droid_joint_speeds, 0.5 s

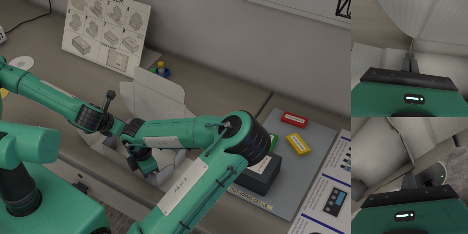R joints 121 16 -118 123 -76 60 -60, 415 -22 65, 6 -1 -100, -39 -92 -2, 0. L joints 97 51 -108 132 -137 72 -91, 551 187 43, 64 -4 -77, -6 -100 1, 2. Torso joints 480. Base. Camera -154 -634 1177, 53 45 -72, 60 -80 -5

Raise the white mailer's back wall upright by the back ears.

[0.10, 0.14, 0.05, 0.23, -0.03, 0.00, 0.03, 1.00, -0.08, 0.01, -0.04, 0.06, -0.29, 0.03, 0.11, 1.00, 0.000, 0.000, 0.000, 0.000]
